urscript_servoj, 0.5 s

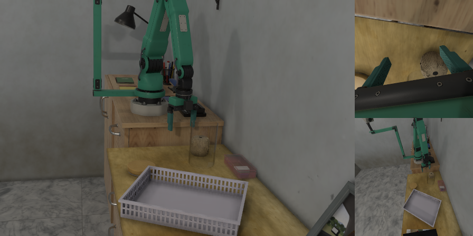R joints -21 16 147 18 0, 233 91 843, 0 0 -100, -36 93 0, 100. Camera 1659 -310 1314, -93 25 -28, 24 97 6
servoj([-0.3719, 0.2784, 2.5593, 0.3061, -0.0009])
rq_move(23)

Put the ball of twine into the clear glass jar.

servoj([-0.4783, 0.3232, 2.5075, 0.1549, 0.0053])
rq_move(30)
